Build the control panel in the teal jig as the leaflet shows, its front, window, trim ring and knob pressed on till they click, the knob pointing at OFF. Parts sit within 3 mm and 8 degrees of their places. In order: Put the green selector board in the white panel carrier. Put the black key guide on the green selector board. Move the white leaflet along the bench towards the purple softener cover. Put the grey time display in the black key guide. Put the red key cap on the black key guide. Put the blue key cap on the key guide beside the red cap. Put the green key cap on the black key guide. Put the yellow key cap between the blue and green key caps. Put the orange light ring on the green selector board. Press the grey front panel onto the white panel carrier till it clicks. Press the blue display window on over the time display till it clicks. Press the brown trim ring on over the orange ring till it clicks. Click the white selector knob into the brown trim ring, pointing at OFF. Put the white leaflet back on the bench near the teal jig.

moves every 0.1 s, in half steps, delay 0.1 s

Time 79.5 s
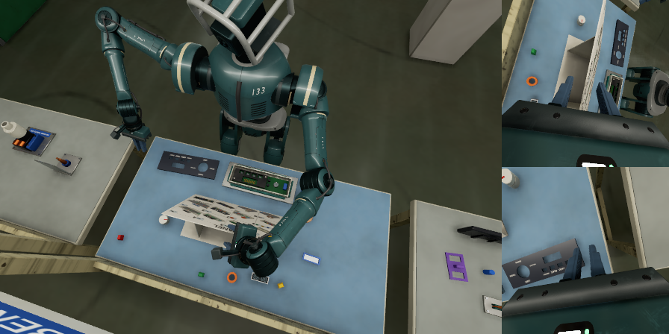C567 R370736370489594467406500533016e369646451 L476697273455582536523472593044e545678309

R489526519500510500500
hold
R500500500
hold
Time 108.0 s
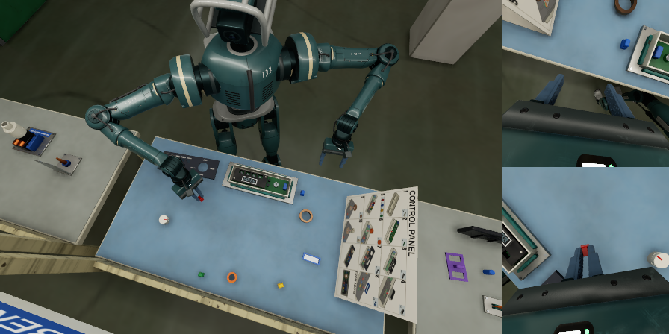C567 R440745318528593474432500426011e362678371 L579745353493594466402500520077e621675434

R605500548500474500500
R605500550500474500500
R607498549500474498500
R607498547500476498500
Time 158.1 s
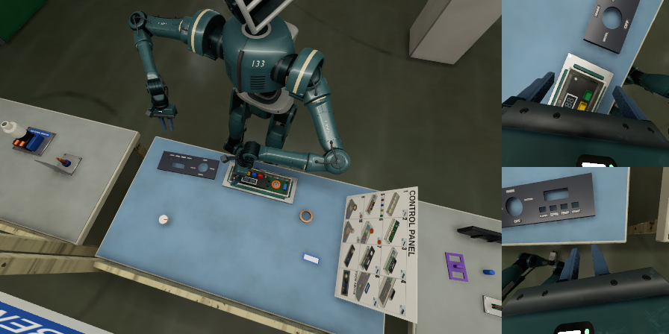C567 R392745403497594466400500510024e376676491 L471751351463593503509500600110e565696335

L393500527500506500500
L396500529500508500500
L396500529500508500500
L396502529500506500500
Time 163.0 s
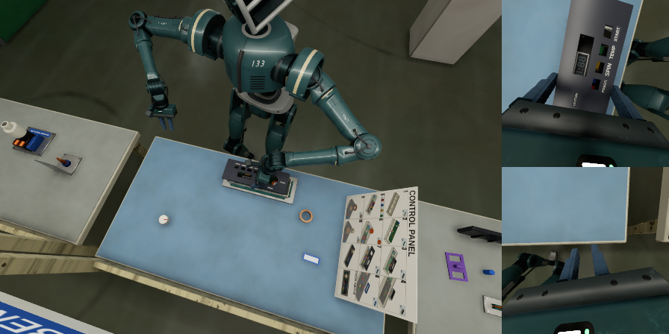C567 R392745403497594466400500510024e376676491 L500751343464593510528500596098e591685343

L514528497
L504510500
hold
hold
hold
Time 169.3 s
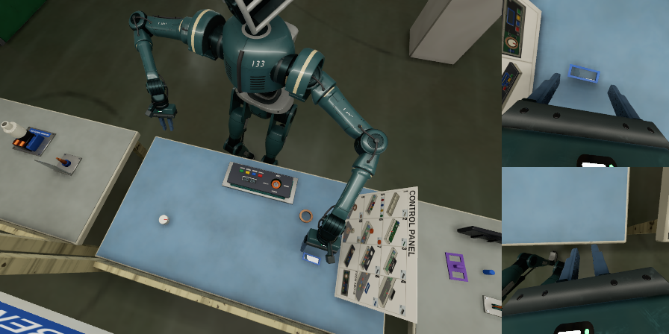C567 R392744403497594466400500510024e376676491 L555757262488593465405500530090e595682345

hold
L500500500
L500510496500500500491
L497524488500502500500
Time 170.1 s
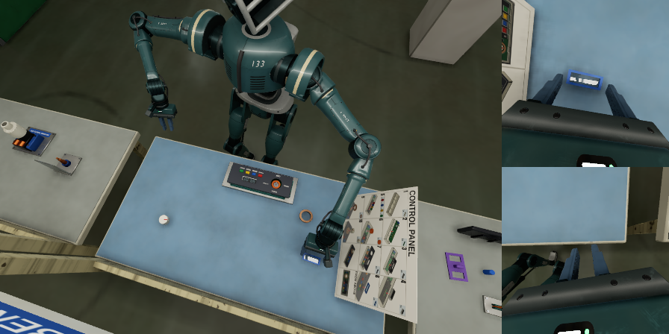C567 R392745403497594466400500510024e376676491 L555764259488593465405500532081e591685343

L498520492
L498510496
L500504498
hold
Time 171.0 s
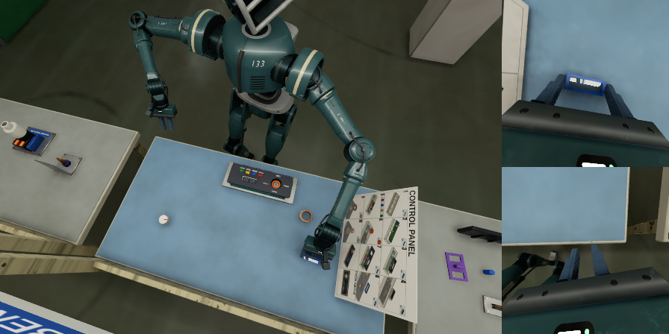C567 R392745403497594466400500510024e376676491 L555768258489593465405501533072e587688342

hold
hold
L500478500
L498452502
L495424508
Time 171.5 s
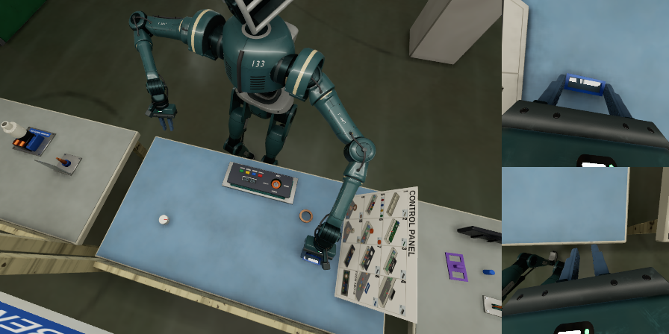C567 R392745403497594466400500510024e376676491 L554767258488593465405501533071e588688342

L485416519500498502500
L467434544
L448462567
L437486582
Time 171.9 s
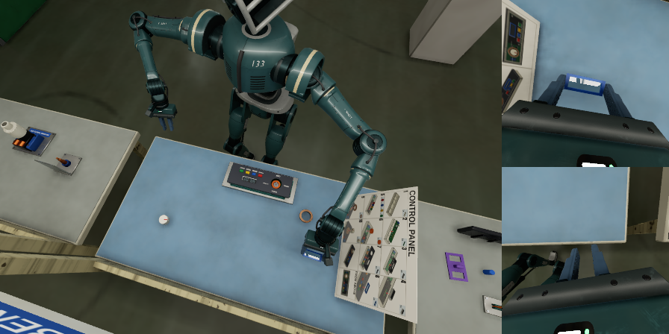C567 R392745403497594466400500510024e376676491 L551751262488593464405500532071e594681345

L435498584500498500500
L433502584
L433502584
L433502586
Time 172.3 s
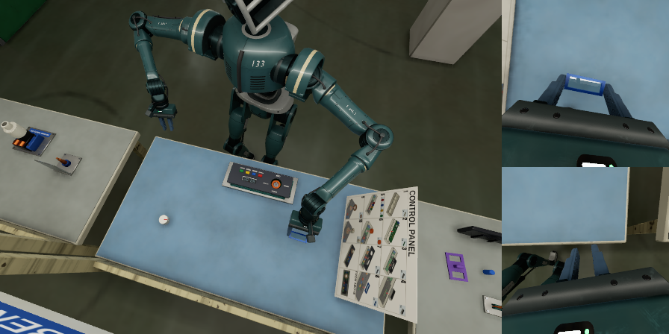C567 R392745403497594466400500510024e376676491 L538749280489592463405501531071e598679348

L433502586502498500500e492502493
L433502584
L433500584
L433502584
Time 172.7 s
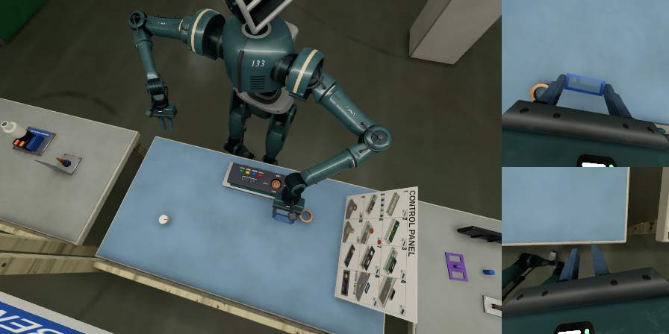C567 R392744403497594466400500510024e376676491 L524749298489592464405501530071e597680347

L435502584500498500500
L435502584
L433500584502498500500
L433500584502498500500e440536472
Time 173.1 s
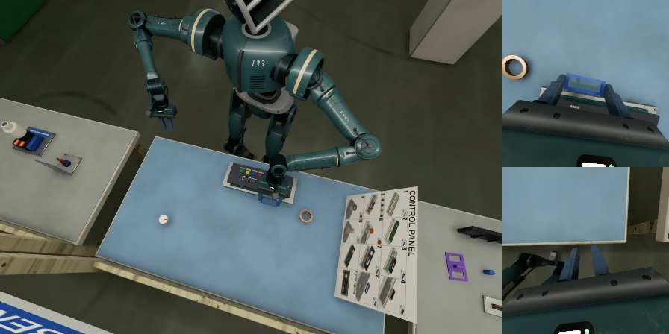C567 R392745403497594466400500510024e376676491 L510749316489592463404501529071e590686343

L435502586e430536472
L435506582e422542477
L439512576e421546483
L457524555e441538494
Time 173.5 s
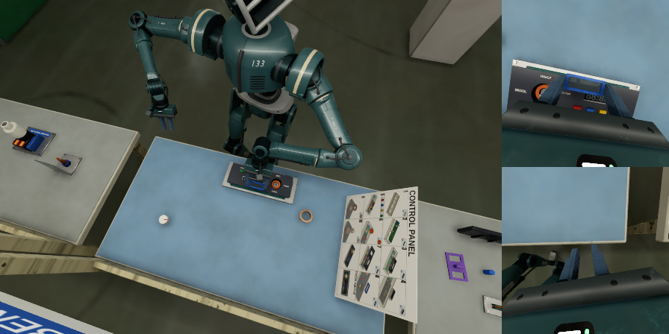C567 R392745403497594466400500510024e376676491 L496749334490593464404501528071e575694337

L478532531
L493524510
hold
hold
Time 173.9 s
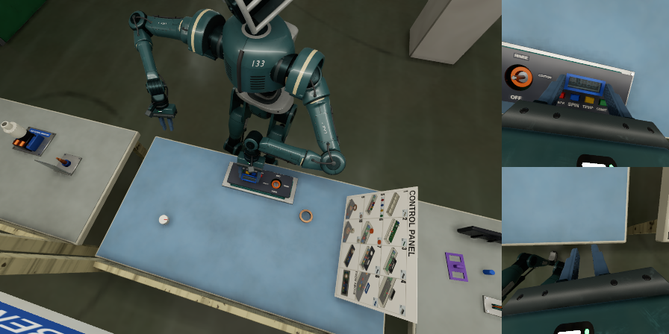C567 R392744403497594466400500510024e376676491 L490755342490593464404501528071e567700337

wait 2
L500500500500498500500
hold
L500500498500498500500
L502504498
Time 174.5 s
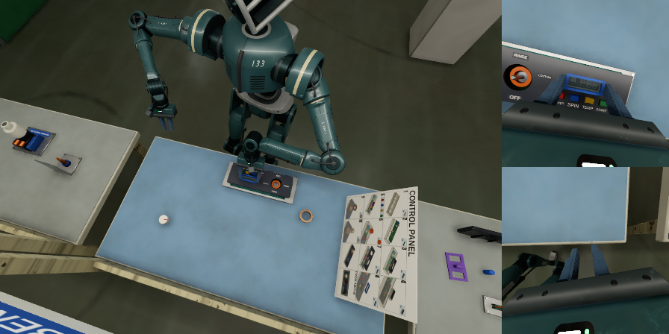C567 R392745403497594466400500510024e376676491 L490755342490593464404500527071e567700337

L502510498
L500512500
L500510500
L500506500
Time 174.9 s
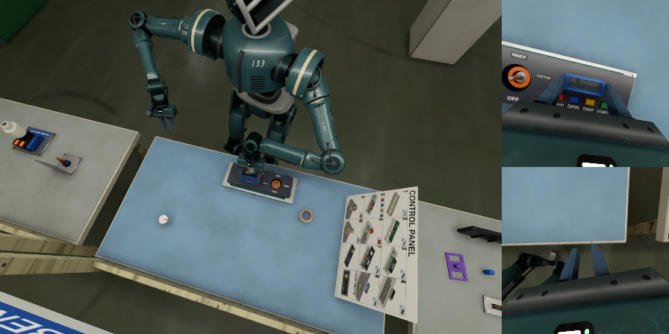C567 R392745403497594466400500510024e376676491 L490756342490593464404500527071e567701337

hold
hold
L502512500
L502520502
L502524502
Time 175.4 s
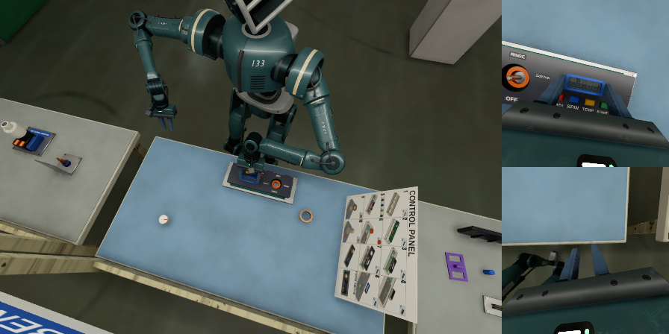C567 R392744403497594466400500510024e376676491 L490757342490593463404500527071e567701337

L502528502
hold
hold
hold
L504530504
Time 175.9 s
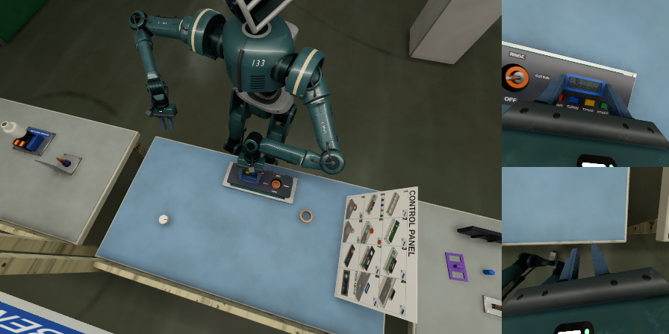C567 R392745403497594466400500510024e376676491 L490757342490592462404500527071e567702338

L504534504
L504536504
L504536504
hold
hold
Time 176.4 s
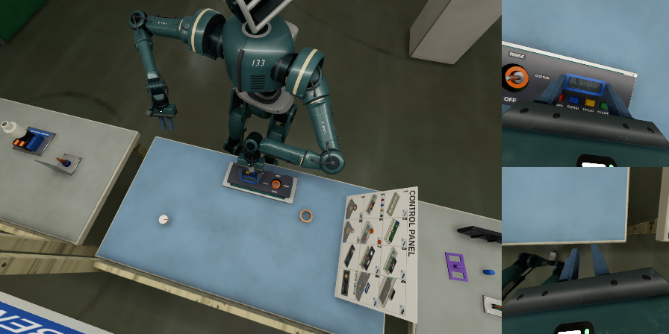C567 R392744403497594466400500510024e376676491 L490757342490592462404500527071e567702338

L502522504
L502508502
L500502502
L500498502
L500496502
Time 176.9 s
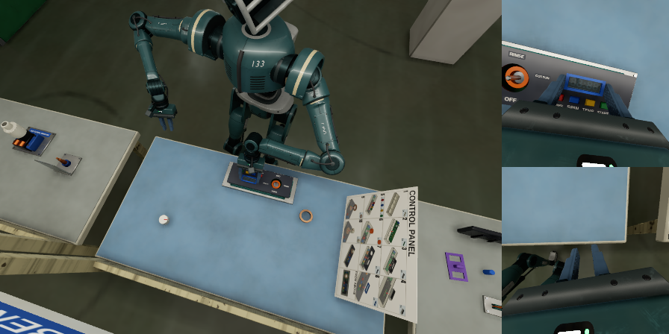C567 R392745403497594466400500510024e376676491 L490757342490592463404500527071e567702338

hold
hold
hold
L500500500
L500502500500500500511
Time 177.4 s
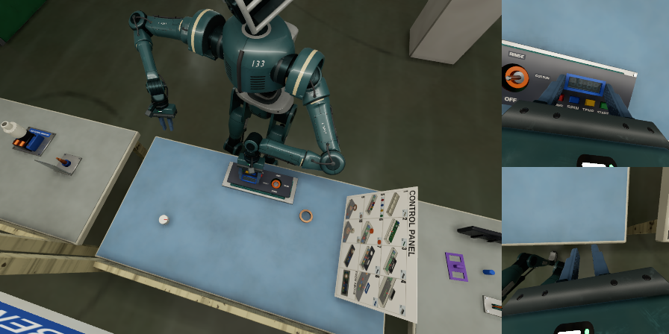C567 R392744403497594466400500510024e376676491 L490757342490593464404500527071e567701338

hold
L500502500500500500500
hold
L502498500
L504482498
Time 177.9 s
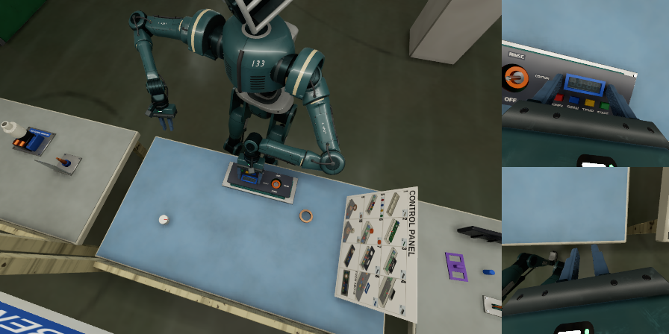C567 R392744403497594466400500510024e376676491 L490757342490593464404500527082e567702338

L507466488500502500494
L514464467502512500500
L523472450504524498500
L525484450504526498500
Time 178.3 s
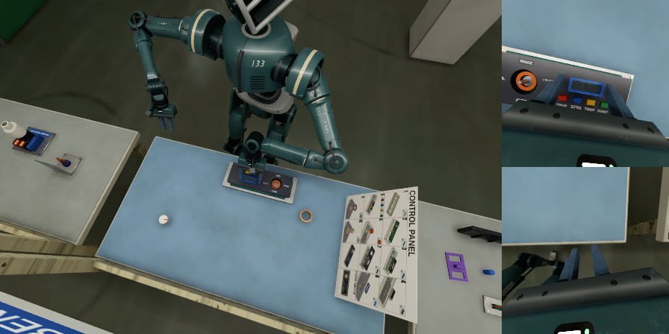C567 R392745403497594466400500510024e376676491 L492752339489593464405500530076e570698337

L520494461502522500500
L511498477
L503500492500504500500
hold
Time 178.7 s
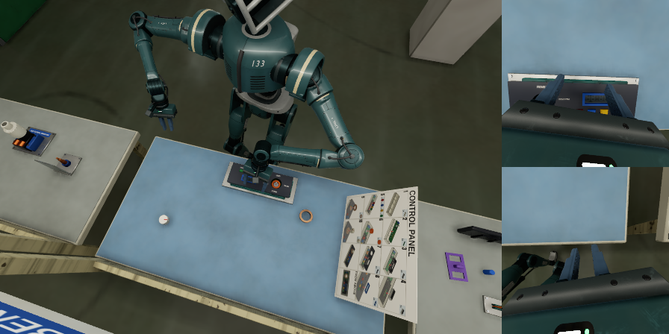C567 R392744403497594466400500510024e376676491 L496750331484594468410500544076e579691338

hold
B500501501
B502504510
B505510527
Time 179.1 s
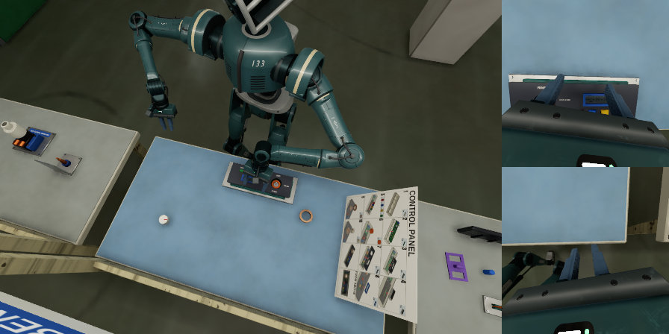C567 R393745402497594466400500510024e376676491 L496750330485594468410500544076e579691338

B509518545
B511523557
B511525562
B510523559
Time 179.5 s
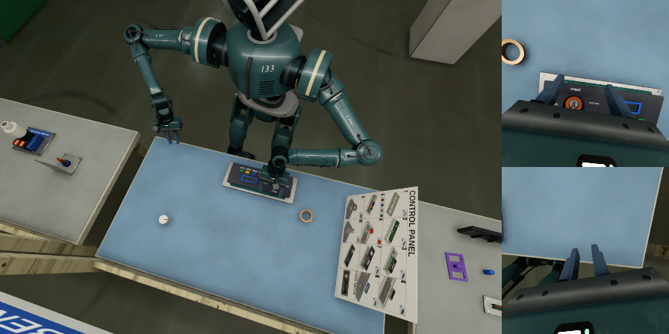C567 R404745380501594466400500496024e375676470 L517750323489594467405500532076e594691341

B509519548
B506512531
B503505513
hold
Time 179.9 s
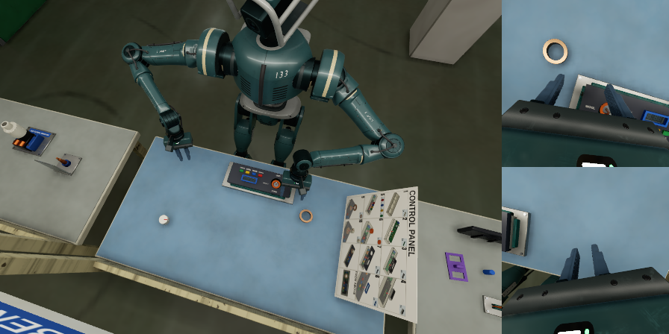C567 R417744363505594467401500484024e378676444 L536750319493594466402500520076e614691348

hold
hold
hold
hold
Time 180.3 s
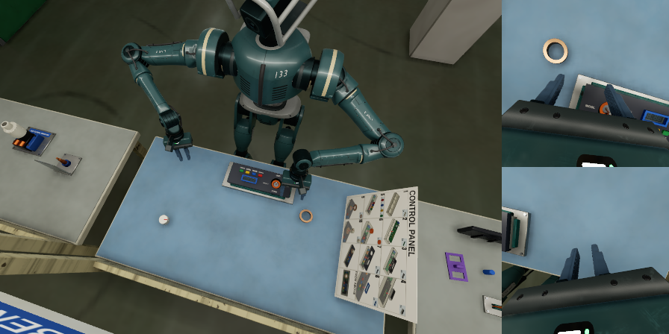C567 R417744363506594466401500484024e378676444 L536750320493594465402500520076e614692348

hold
L519500481500506500500
L542504461502512500500
L565512446504518500500
L573520441504520500500
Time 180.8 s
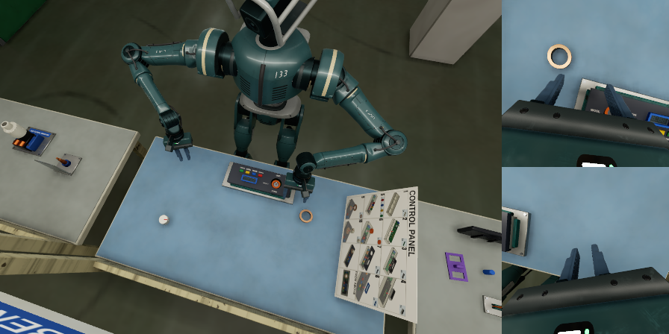C567 R417745363506594466401500484024e378676444 L540750316492594466403500524076e617689351

L565524450502518498500
L548522467500514498500
L527514484500508500500
hold
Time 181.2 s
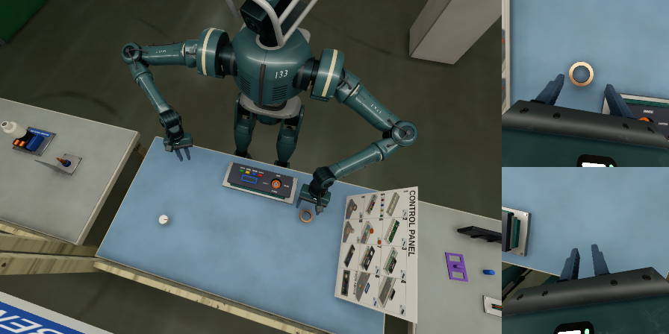C567 R417745362506594466401500484024e378676444 L553755306489595469407500536076e624685356

hold
hold
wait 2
L498502500
hold
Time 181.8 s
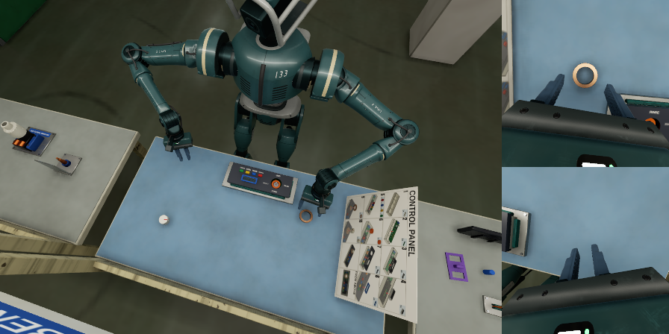C567 R417745363506594466401500484024e378676444 L554755305488594470407500537076e625685357

L498500500
hold
hold
L498518494500500500491
L497536488
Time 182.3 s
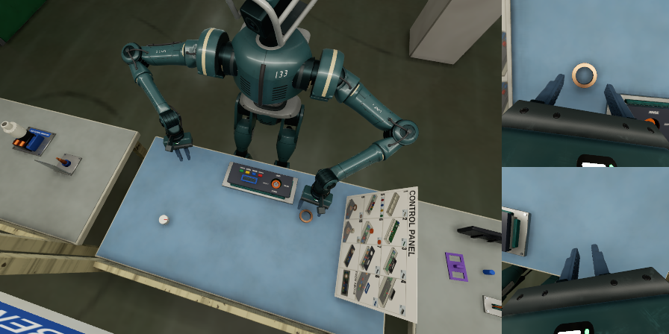C567 R417745362506594466401500484024e378676444 L554755305488595470407500537076e624685357

L497544488502500500500
L495538488
L495532490
L498526492
